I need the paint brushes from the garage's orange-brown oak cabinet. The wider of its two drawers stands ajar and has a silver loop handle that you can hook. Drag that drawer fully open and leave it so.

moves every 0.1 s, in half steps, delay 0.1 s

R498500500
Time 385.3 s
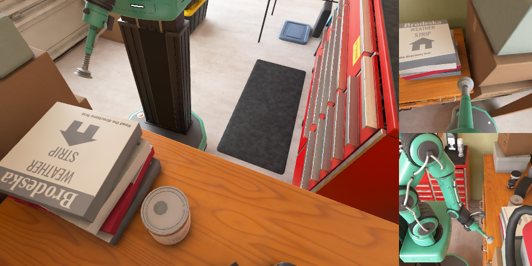C554 R426594363464577447412490546040e447464416

R504500500500500498500
R514500497500500496500
R532500493501502492500
R551500488503504486500
R575500482502510476500
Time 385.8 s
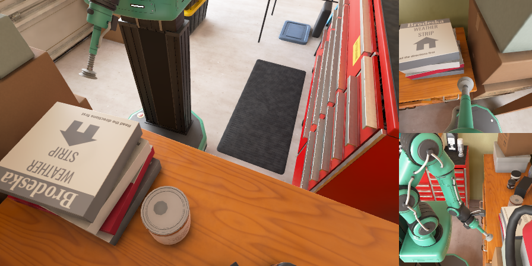C554 R433594362467579448412495547040e449463416

R597500478503516466500
R614500475505526457500
R620498474506532449500
R620498474508538445500
R612498475510540443500
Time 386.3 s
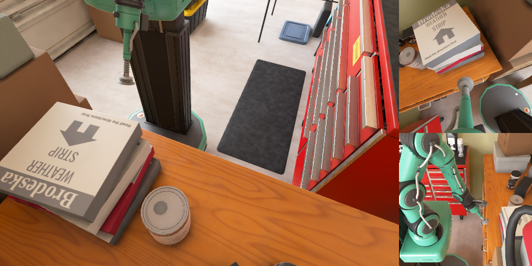C554 R462594356488589457430523567040e454461415

R606500475510540443500
R600498476510540443500
R597498478510542443500
R597498478510542443500
R597498480508542443500
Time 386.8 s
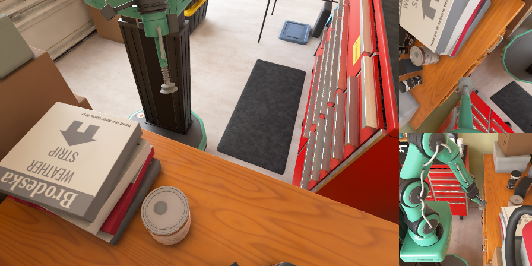C554 R489594349519591463477541588040e456464411

R595498480508542445500
R583498483504538452500
R565500487501532462500
R553500490500528470500
R549500490500526472500
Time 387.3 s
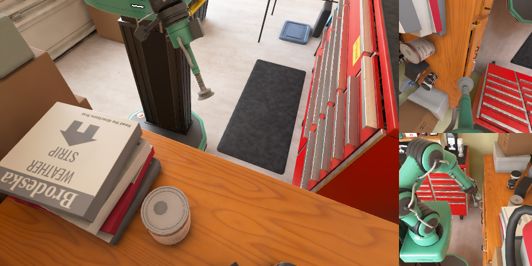C554 R510594345540580455523538589040e455477416

R545502490498524476500
R539502491494522480500
R537500491494522480500e524518494
R535500491494522480500e529512488
R537498491492524481500
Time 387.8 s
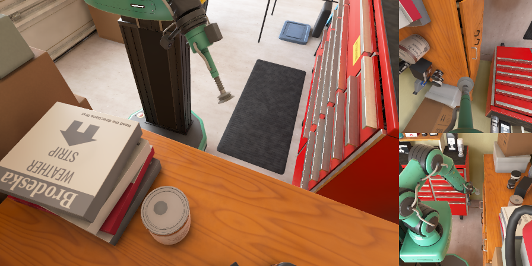C554 R522594342544570444547535581040e461481415

R547498488486530479500
R557500487482540477500
R559500485476548476500
R553500488472554476500
R543498491468558476500
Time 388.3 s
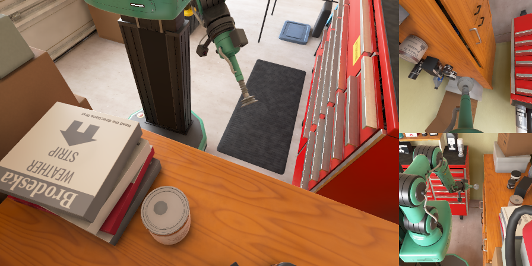C554 R537594338531550419579534552040e480491414

R532498493470560476500
R522498494474560476500
R514498495480562474500e585580509
R508500497484562471500
R504502500490558471500
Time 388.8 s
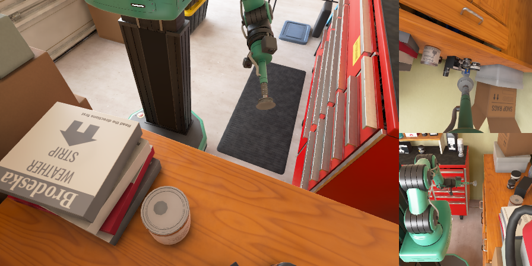C554 R544594337489528405598519495040e503512417

R500502500496550472500
R498500500498540476500
R496500500501530482500
R496500500501520488500
R498498498500510494500
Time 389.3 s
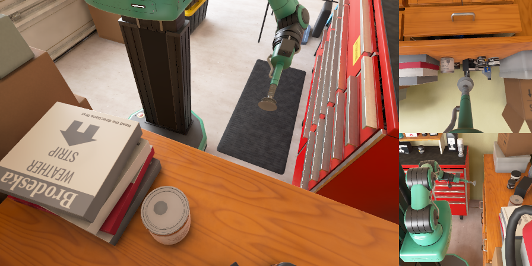C554 R544595337464530412593502463040e509522416

hold
R496498498500500500500
hold
hold
R498500500
R498500500
